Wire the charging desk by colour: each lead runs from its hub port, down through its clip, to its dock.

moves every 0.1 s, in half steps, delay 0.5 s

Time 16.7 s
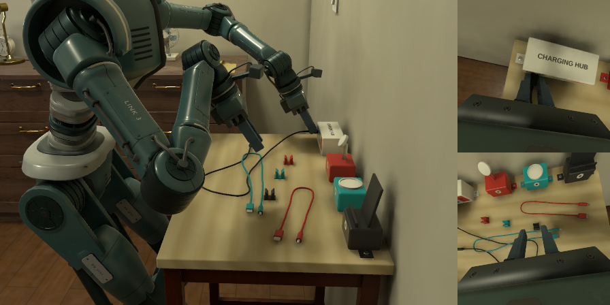C522 R517590482553585500500500400030e478578417 L561614572549587497493501400015e491542629

R511510471502534502500e512482493
R513510471502536500500e512482491 L498498500
R513510471502536500500e516472491 L494484500
R513510471500536502500e521462487 L486468503
R511510471500536502500e521460487 L472450505
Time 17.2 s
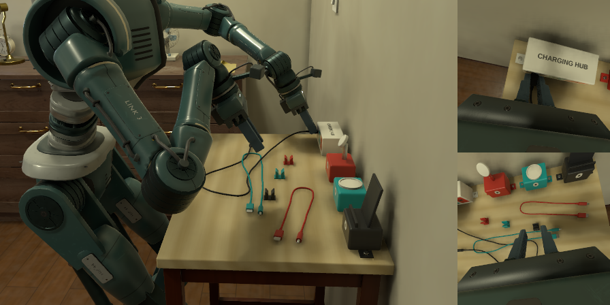C522 R518591481552585496492500400027e480576416 L561614571549587497493500400019e490542630

R511510473502536502500e520462489 L459440514
R511510471502536502500e516466491 L443446533500502500500
R509510474502534502500e512474493 L434460551500504498500
R509510474502536500500e512474495 L431468561498506498500
R509510474502536500500e512474495 L433474561498506498500
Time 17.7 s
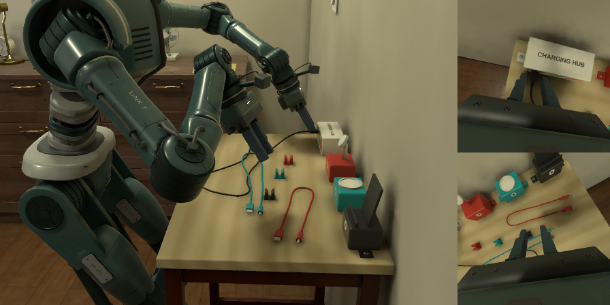C522 R521593473548586480459501409027e484568413 L558609572549587497493500400030e487539632

R511510473502536502500e510478498 L433476563500504496500
R511510473500534502500e508482500 L435476561500504496500
R509510474500534502500e506486500 L442478553500504498500
R509510474502536502500e506484498 L454482542500504498500
R509510476502536502500e506484496 L473490525
